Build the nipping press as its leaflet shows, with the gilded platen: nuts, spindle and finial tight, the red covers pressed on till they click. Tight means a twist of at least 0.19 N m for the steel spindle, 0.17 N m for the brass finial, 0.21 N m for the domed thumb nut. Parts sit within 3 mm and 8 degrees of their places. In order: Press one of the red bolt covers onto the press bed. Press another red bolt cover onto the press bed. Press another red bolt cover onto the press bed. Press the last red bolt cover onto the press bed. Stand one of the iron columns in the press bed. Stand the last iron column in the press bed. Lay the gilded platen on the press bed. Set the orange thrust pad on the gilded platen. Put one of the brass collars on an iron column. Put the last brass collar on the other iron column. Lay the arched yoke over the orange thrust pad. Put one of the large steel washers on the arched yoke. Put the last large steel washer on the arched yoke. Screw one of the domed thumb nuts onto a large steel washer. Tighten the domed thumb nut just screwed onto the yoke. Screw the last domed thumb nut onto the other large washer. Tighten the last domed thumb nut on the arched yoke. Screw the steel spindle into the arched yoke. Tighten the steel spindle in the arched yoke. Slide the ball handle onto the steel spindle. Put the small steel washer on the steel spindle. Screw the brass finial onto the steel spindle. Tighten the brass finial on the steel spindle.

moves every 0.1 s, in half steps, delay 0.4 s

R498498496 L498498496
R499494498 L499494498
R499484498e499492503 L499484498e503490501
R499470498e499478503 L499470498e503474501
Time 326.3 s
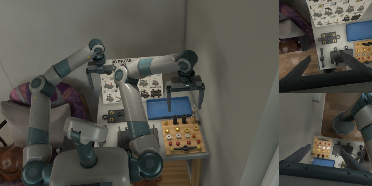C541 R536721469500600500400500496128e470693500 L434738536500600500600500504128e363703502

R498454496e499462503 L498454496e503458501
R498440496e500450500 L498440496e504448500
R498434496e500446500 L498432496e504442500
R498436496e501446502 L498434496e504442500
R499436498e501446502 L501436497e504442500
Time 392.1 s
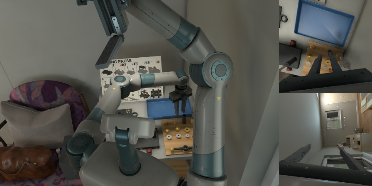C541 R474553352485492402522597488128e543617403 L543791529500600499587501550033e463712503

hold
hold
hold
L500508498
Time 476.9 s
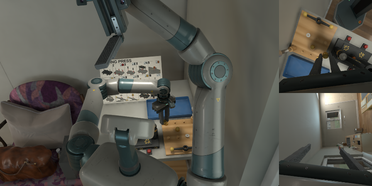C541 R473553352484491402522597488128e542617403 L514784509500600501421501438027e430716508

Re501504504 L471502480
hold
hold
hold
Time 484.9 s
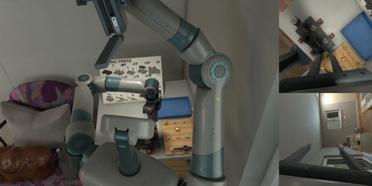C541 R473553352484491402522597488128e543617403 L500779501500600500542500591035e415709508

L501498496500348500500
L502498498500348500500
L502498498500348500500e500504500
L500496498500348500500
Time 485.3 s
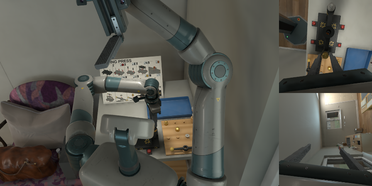C541 R473553352484491402522597488128e543617403 L499779501500600500460500591035e415710508

L499496496500348500500
L499496496500348500500
L501498496500348502500e506502501
L502498498500348502500
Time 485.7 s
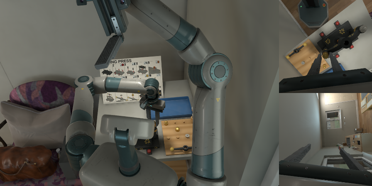C541 R473553352484492402522597488128e542617403 L500779501500600500405500531035e415711508

L502498498500354502500
L502498498500394500500
L502498498500438500500
hold
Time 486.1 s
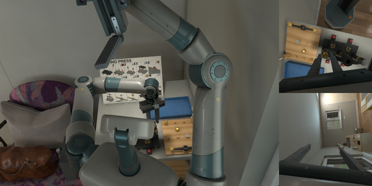C541 R473553352484491402522597488128e542617403 L499779501500600500419500442035e415711508

hold
hold
hold
L501498496502522500465
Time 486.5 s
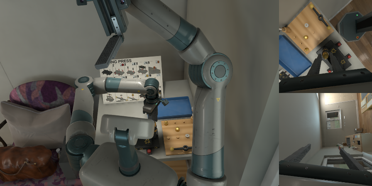C541 R473553352484491402522597488128e543617403 L499779501500600500452500412035e415712508

L501498496502548500500
L499498496500586500500
L500498498500618500500e498494500
L500498498500638500500
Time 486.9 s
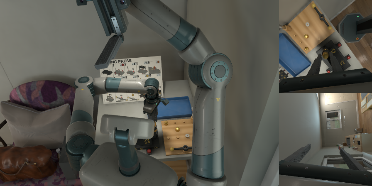C541 R473553352484491402522597488128e543617403 L499779501500600500454500411035e415712508

L500498498500648500500
L502498498500650500500
L502498498500652500500e498494500
L502498498500652500500
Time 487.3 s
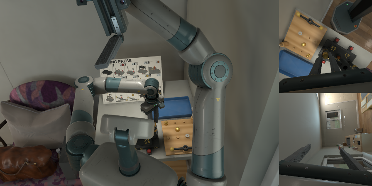C541 R473553352484491402522597488128e542617403 L499779501500600500413500451027e415711508

L502498498500652500500
L502498498500652500500
L502498498500652500500e496496501
L502498498500652500500
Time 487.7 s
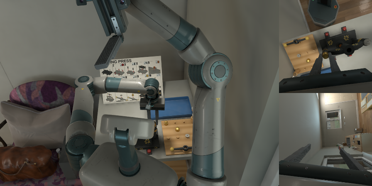C541 R473553352484491402522597488128e543617403 L499779501500600500405500531027e415711508

L502498498500654500500
L502498498500654500500e498496500
L502498498500654498500
L502498498500652500500
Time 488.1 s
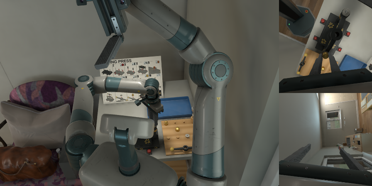C541 R473553352484491402522597488128e543617403 L499779501500600500450500586027e415710508

L502498498500652500500
L501498496500652500500e500496500
Re498504502 L501498496500652500500
L501498496500652500500e504490501
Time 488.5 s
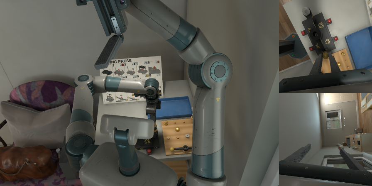C541 R473553352485492402522597488128e543617403 L499779501500600500531500595027e415709508

Re498506500 L501498496500652500500
L501498496500652500500
L501498496500652500500
L501498496500654500500
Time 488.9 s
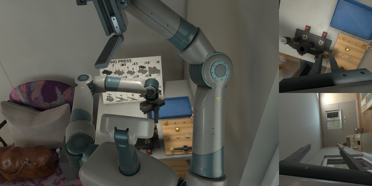C541 R473553353484491402522597488128e543617403 L499779501500600500591500541027e415709508

L501498496500654500500
L501498496500654500500
L501498496500644500500
L499498496500606500500
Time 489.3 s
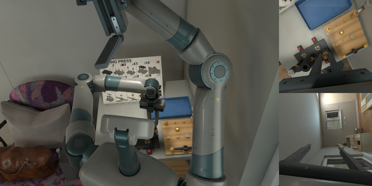C541 R473553352484491402522597488128e542617403 L499779501500600500592500460027e415707508

hold
L499498496500526500500
hold
hold
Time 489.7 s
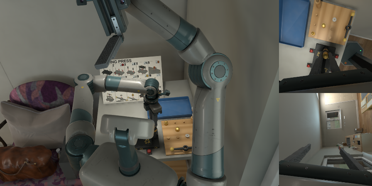C541 R473553352484491402522597488128e542617403 L499779501500600500533500406027e415708508

hold
L499498496500478500510
L499498496500452500508e506494501
L499498496500414500500
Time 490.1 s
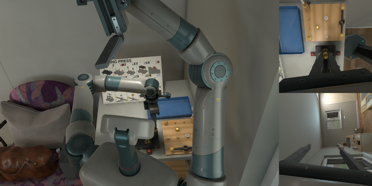C541 R473553352484491402522597488128e542617403 L499779501500600500516500401027e415708508

L502496498500382500500
L502496498500362500500
L502498498500352500500
L502498498500350500500
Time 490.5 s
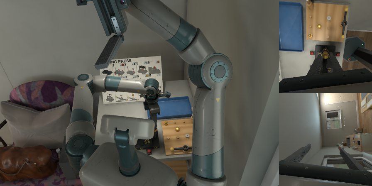C541 R473553352484492402522597488128e542617403 L499780501500600500530500405035e415708508

L502498498500348500500e500502500
L502498498500348500500
L502498498500348500500
L502498498500348500500
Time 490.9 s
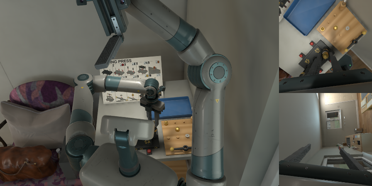C541 R473553352484492402522597488128e542618402 L499779501500600500587500450035e415708508

L502498498500348500500e498500500
L502498498500348500500
L501498496500348500500
L501496496500348500500
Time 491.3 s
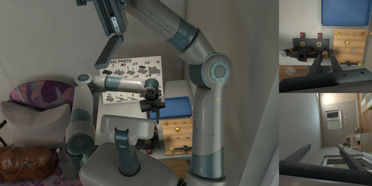C541 R473553352485491402522597488128e542617403 L499780501500600500595500530035e415708508

L499498496500348500500
L500498498500348500500
L500498498500348500500e502504500
L502498498500348500500
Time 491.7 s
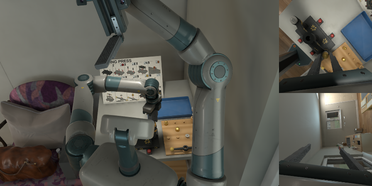C541 R473553352484492402522597488128e542617403 L499780501500600500541500591035e415709508

L502498498500348500500
L502498498500348500500
L502498498500348500500e500504500
L499498496500346500500
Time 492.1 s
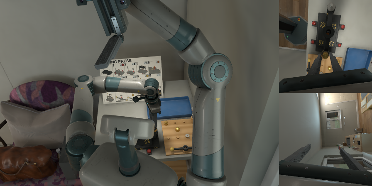C541 R473553352484491402522597488128e542617403 L499779501500600500460501592035e415710508

L499498496500346502500
L499498496500348502500
L502498498500348502500e506504501
L502498498500348500500
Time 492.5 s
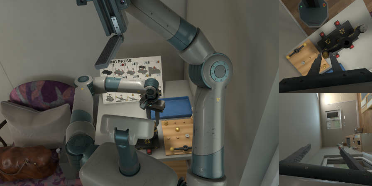C541 R473553352484491402522597488128e543617403 L500780501501600500405501532035e415711508

L502498498500356500500
L501498496500394500500
hold
hold
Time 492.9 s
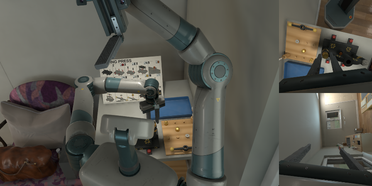C541 R473553352484491402522597488128e543617403 L499780501500600500413500451035e415712508

hold
hold
hold
L500498498500520500465
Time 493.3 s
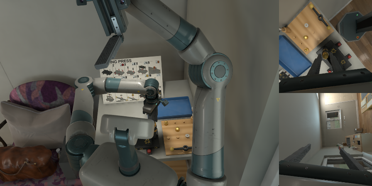C541 R473553352484491402522597488128e543617403 L499780501500600500453500412035e415712508

L500498498500548500500
L500498498502586500500e500492500
L500498498502616500500
L500498498502636500500
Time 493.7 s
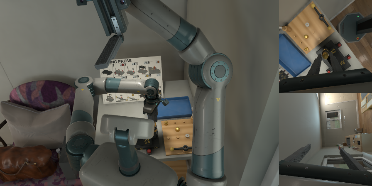C541 R473553352484491402522597488128e543617403 L499780501500600500453500412035e415712508

L502498498500646500500
L502498498500650500500
L502498498500652500500
L502498498502652500500e498492500
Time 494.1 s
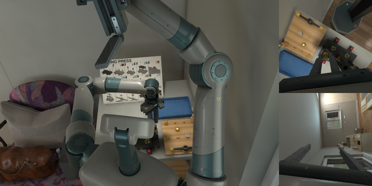C541 R473553352484491402522597488128e543617403 L499780501500600500418500442027e415712508

Re496506501 L502498498502652500500
L502498498500654500500
L502498498500654500500
L502498498500652500500e504492501
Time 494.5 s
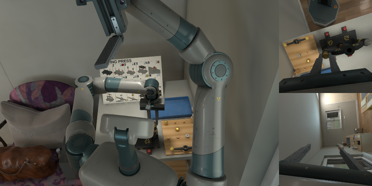C541 R473553352484491402522597488128e543617403 L499780501500600500402500521027e415711508

L502498498500652500500
L502498498500652500500
L502498498500652500500
L502498498500652500500
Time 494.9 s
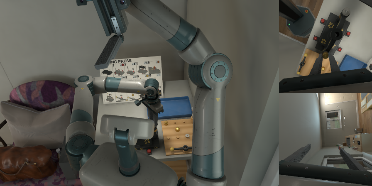C541 R473553352484492402522597488128e543617403 L499780501500600500450500587027e415710508

L501498496500652500500e500496500
L501498496500654500500
L501498496500654500500
L501498496500652500500
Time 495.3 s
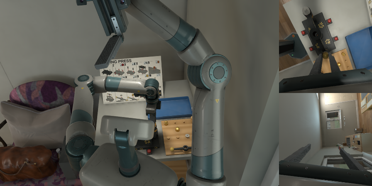C541 R473553352484492402522597488128e542618402 L499780501500600500540500592027e415709508

L501498496500652500500e500496500
Re499504504 L501498496500652500500
L501498496500652500500
L501498496500652500500e504492501
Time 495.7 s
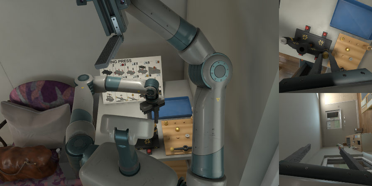C541 R473553353485491402522597488128e543617403 L499780501500600500591500541027e415709508

L501498496500652500500
L501498496500654500500
L499498496500646500500
L499498496500606500500
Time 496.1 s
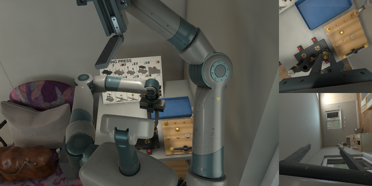C541 R473553353484491402522597488128e543617403 L499780501500600500592500460027e415708508

L499498496500560500500
hold
hold
hold
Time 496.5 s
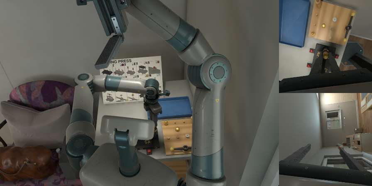C541 R473553352484492402522597488128e542618402 L499780501500600500533500406027e415707508

hold
L499498496500478502510
L499498496500452502508
L502498498500414500500
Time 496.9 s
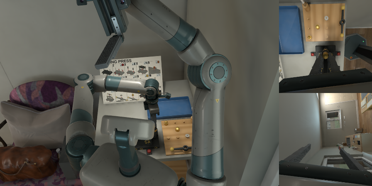C541 R473553352484491402522597488128e542618402 L500780501500600500516500401027e415708508

L502496498500384500500e500502500
L502498498500364500500
L500498498500354500500
L502500498500350500500e500504500
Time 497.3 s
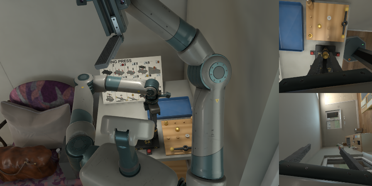C541 R473553352484491402522597488128e542618402 L499780501500600500530500405035e415708508

L502498498500350500500
L502496498500350500500
L501496496500350500500e498500500
L501498496500348500500
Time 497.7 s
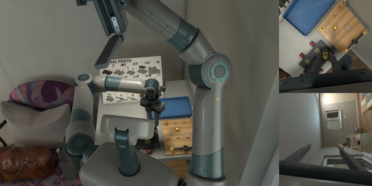C541 R473553352484491402522597488128e542617403 L499780501500600500591500459035e415708508

L502498498500348500500
L500498498500348500500
L500498498500350500500
L500498498500350500500e502504500
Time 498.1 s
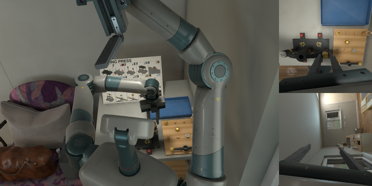C541 R473553352484491402522597488128e543617403 L499780501500600500596500529035e415709508

L501498496500350500500
L501498496500348500500
L501498496500348500500
L502498498500348500500e500502500
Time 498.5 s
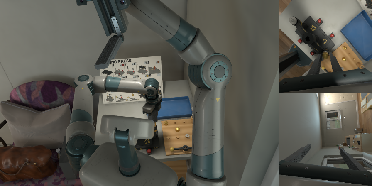C541 R473553352484492402522597488128e542617403 L499780501500600499543501590035e415709508

L502498498500350500500
L502498498502360500500
L502498498502400500500
L499498496500444500500
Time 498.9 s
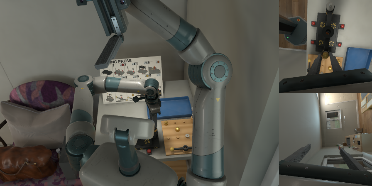C541 R473553352484491402522597488128e542617403 L499780501500600499462501593035e415710508

hold
hold
hold
L502498498
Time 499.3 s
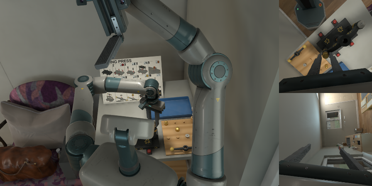C541 R473553352484491402522597488128e542617403 L500780501501600500412501547035e415711508

L502498498500504502465
L502498498500524502500
L502496498500550500500
L502496498502588500500
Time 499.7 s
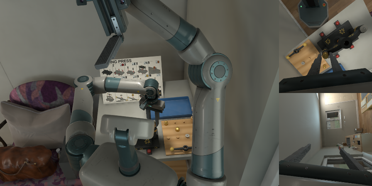C541 R473553352484491402522597488128e542617403 L499780501501600500409501542035e415711508

L502498498502618500500e500496500
L502498498502638500500
L502498498500646500500
L502498498500648500500
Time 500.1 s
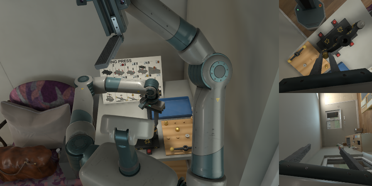C541 R473553352484491402522597488128e542617403 L499780501500600500417501555025e415711508

L502498498500650500500e504494501
L502498498500650500500
L501498496500650500500
L501498496500638500500
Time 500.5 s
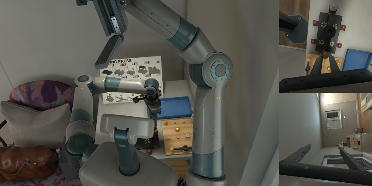C541 R473553352484491402522597488128e543617403 L499780501500600500476500597025e415710508

L501496496500622500500
L501496496500606500500e498496500
L501496496500598500500
L501496496500582500500
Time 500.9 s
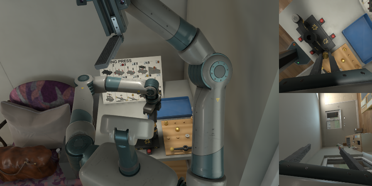C541 R473553352484492402522597488128e542617403 L499780501500600500562500579025e415709508

L501498496500492500500
hold
hold
L500498498500482500500
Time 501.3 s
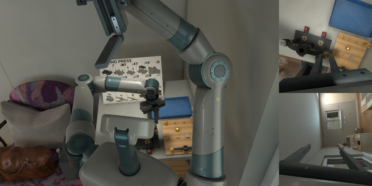C541 R473553353484491402522597488128e542617403 L499780501500600500592500540025e415709508

hold
L500498498500496500500
L500498498500506500500
L500498498500516500500
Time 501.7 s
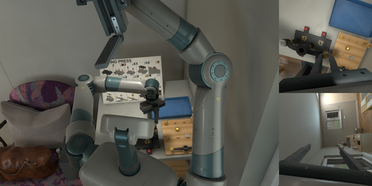C541 R473553352484491402522597488128e543617403 L499780501500600500589500546025e415709508

L500498498500526500500
L502498498500532500500
L501498496500526500500
hold
